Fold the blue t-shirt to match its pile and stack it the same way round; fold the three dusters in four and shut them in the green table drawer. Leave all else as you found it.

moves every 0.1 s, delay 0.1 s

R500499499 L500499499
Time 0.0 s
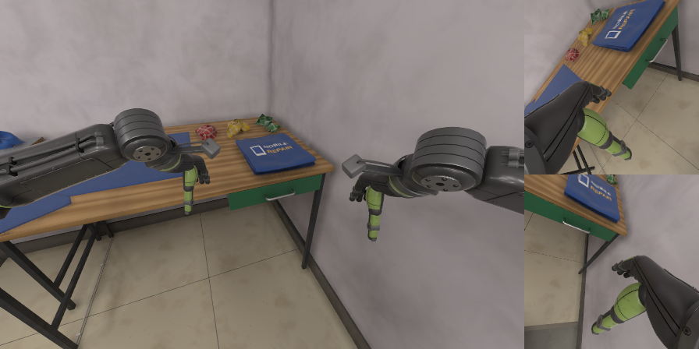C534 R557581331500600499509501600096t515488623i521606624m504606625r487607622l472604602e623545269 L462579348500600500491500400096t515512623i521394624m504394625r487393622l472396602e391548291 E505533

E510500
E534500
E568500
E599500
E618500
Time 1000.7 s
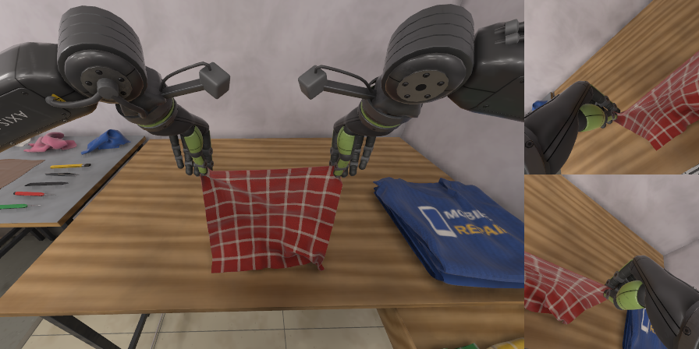C537 R538559330499600494509506599000t517545624i523554627m504544624r487546622l472549609e609520276 L474558329507600493488494401000t515447623i523442628m502451624r487453622l472451609e398533286 E500536

R500515523497500501500 L500515523497500501500
R501515522498500501500 L501516522498500500500
R501515522498500501500 L500516521498500500500
R501516521498500500500 L500516521498500501500
R501516521498500500500e487508515 L501516521497500501500
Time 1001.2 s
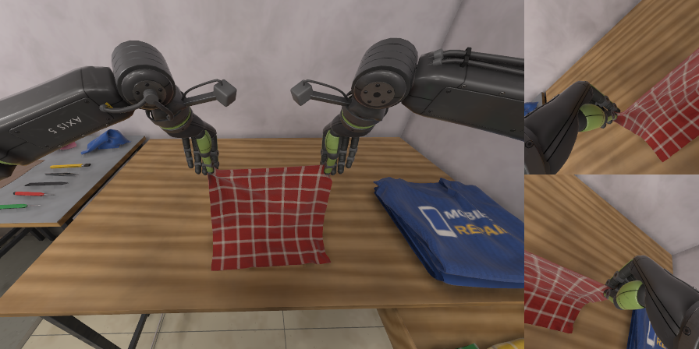C537 R538567343499599487508513599000t517545623i523554627m504544624r487546622l472549609e605524283 L474566341506599487488487401000t515447623i523442628m502451624r487453622l472451609e401538290 E500536

R501516521498500501500e486508515 L501516521
R500516521498500501500 L500516521498499500500
R500517521 L500516521
R501517521500498500500 L501517520
R501518520501497500500 L501518519501500500500
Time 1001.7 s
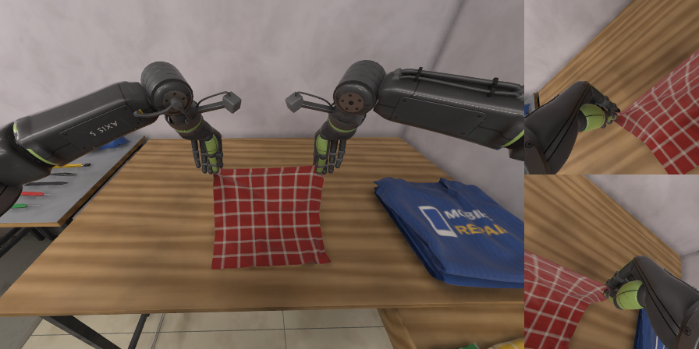C537 R538575355498599483508517598000t517545623i523554627m504544624r487546622l472549609e600528289 L474575353506598482489483402000t515447623i523442628m502451624r487453622l472451609e405542294 E500536

R501518519502497500500 L500518519502500500500
R501519518503497500500 L500518518503500500500
R501519517503497500500 L500519517503500500500
R501520515505497500500 L500521515505500500500
R500521513508497500500e495512507 L500521513508500500500
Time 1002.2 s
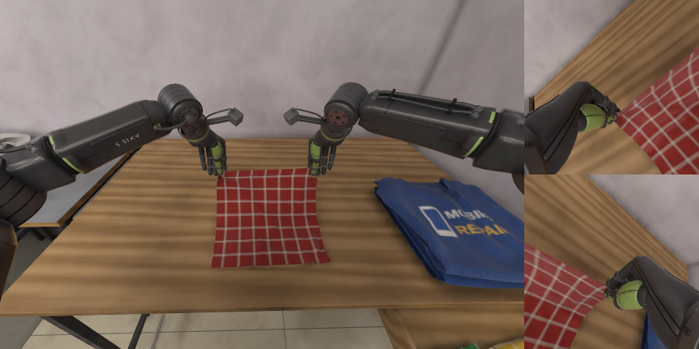C537 R538585366500599486502514599000t517545623i523554627m504544624r487546622l472549609e597534294 L474585364506599485489486402000t515447623i523442628m502451624r487453622l472451609e408547297 E500536

R501519509508498500500 L500518509508500500500
R501513505506498501500 L501513505506500500500
R501507501 L501507501
R501502499501500500500
R501500499
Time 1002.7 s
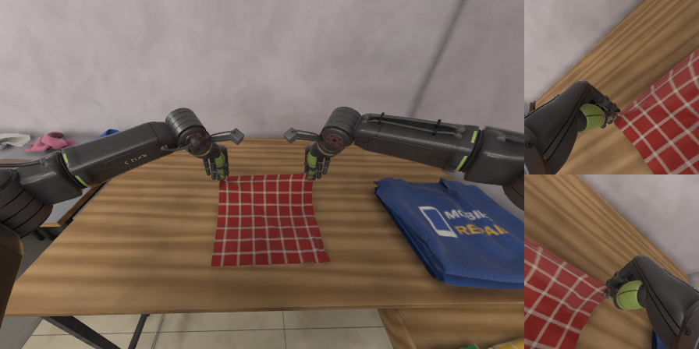C537 R538594371500600496498504600000t517545623i523554627m504544624r487546622l472549609e598538294 L474593370506600496488496401000t515447623i523442628m502451624r487453622l472451609e407552296 E500536

R501500499501500500500
L501500499
R501500498
hold
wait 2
R500500497 L500500498
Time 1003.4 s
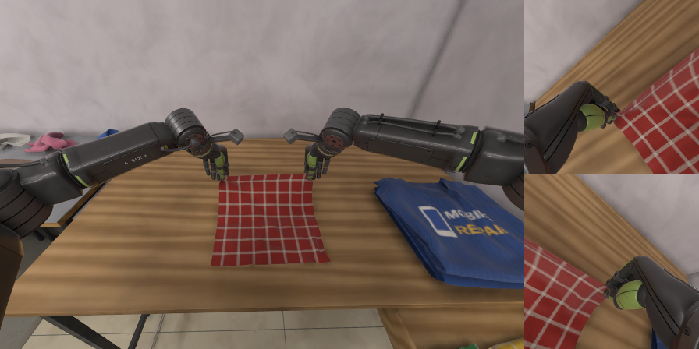C537 R538594372500600497498503600000t517545623i523554627m504544624r487546622l472549609e598538294 L474593370506600496488496401000t515447623i523442628m502451624r487453622l472451609e407552297 E500536

hold
hold
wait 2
R501500500 L501499499
R501500502 L501499501 B497500500
R501500504 L501500505 B494500500
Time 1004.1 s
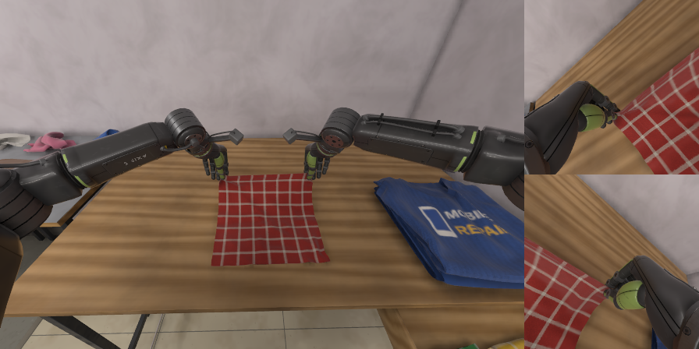C537 R538594372500600497498503600000t517545623i523554627m504544624r487546622l472549609e598538294 L473593370506600496488496401000t515447623i523442628m502451624r487453622l472451609e407552296 E500536

R501499506 L501500506 B491500500
R501499507 L501499507 B489500500
R501499509 L500499509 B488500500
R500500511 L499499511 B487500499
R500501514 L499501513 B487500499
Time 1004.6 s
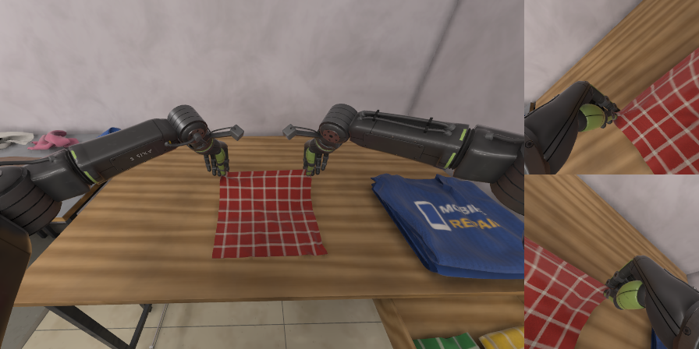C537 R538593377500600497498503600000t517545623i523554627m504544624r487546622l472549609e595539296 L473593375506600496488496401000t515447623i523442628m502451624r487453622l472451609e409552298 E500536

R500501514 L499501514 B487500500
R500500512 L500500512 B487500500
R500500510 L500500510 B488500500
R500500508 L500500508 B490500500
R499501507 L498501508 B493500500
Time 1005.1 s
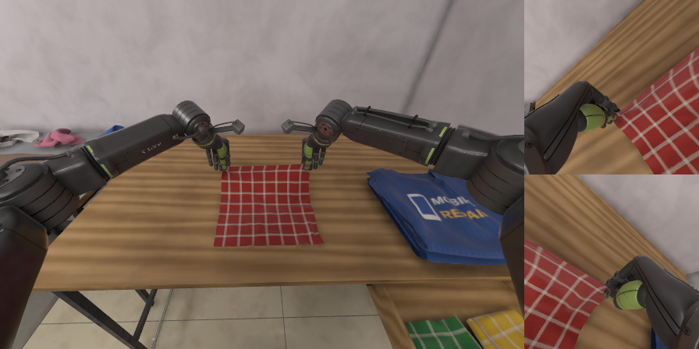C537 R537593385500600497498503600000t517545623i523554627m504544624r487546622l472549609e589541300 L473592383506600496488497401000t515447623i523442628m502451624r487453622l472451609e414552302 E500536

R498503507 L498503507 B496500500
hold
hold
hold
L499499499
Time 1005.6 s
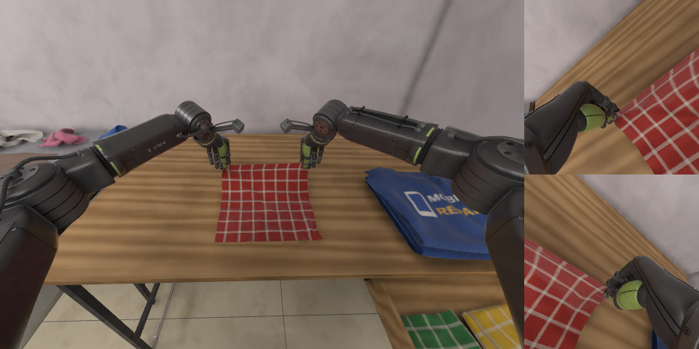C537 R537594388500600497498503600000t517545623i523554627m504544624r487546622l472549609e585542303 L473593387506600495488496401000t515447623i523442628m502451624r487453622l472451609e417553304 E500536

hold
hold
hold
hold
R499497494502499500500 L499497494502500500500
R499494488503498501500 L499494488503499500500
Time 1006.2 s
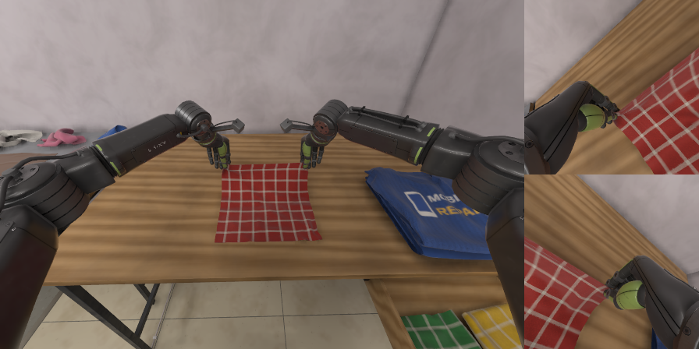C537 R537594388500600497498503600000t517545623i523554627m504544624r487546622l472549609e585542303 L473593387506600496488496401000t515447623i523442628m502451624r487453622l472451609e417553304 E500536

R499491481505497502500 L499492481505499499500
R499490477507497503500 L499492476507499499500
R499493475507497502500 L499495474507500499500
R499498474506497502500 L500498474506501498500
R500501474505497502500 L500501474506501498500
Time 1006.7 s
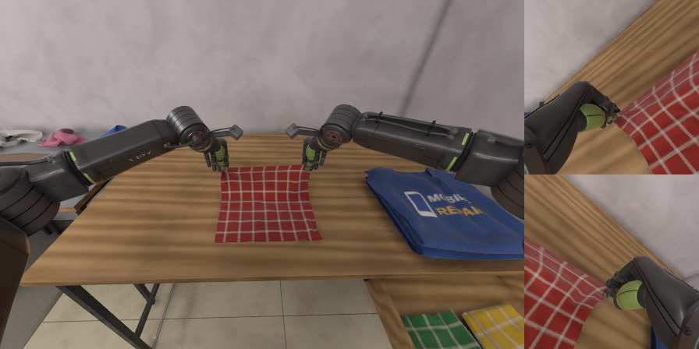C537 R537591379497600507493493600000t517545623i523554627m504544624r487546622l472549609e596541297 L473590378507600506490507401000t515448623i523442628m502451624r487453622l472451609e407552299 E500536

R501502474505497502500e520501486 L500502474506502499500
R501503474506497501500 L501503474505503499500
R500503473506498501500 L501504474505503498500
R500505474505498501500 L500505475505502498500
R500505475505498502500 L500505475505502498500
